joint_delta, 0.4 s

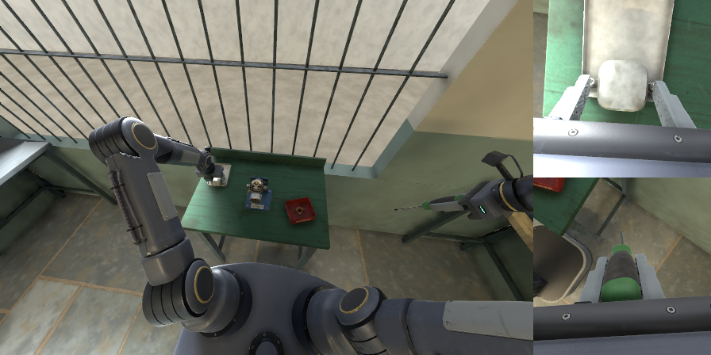R joints 41 0 1 97 11 68 -87, 367 -433 1093, 32 28 -90, 65 -76 0, 29. L joints 18 45 -2 93 -36 22 15, 549 350 822, 29 3 -96, 10 -99 0, 70. Torso joints 528. Base. Head 9 52. Camera 47 11 1534, 61 10 -79, 15 -99 0

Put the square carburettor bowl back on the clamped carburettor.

R500500500500500500500490 L499501501498501503500463 B500500500
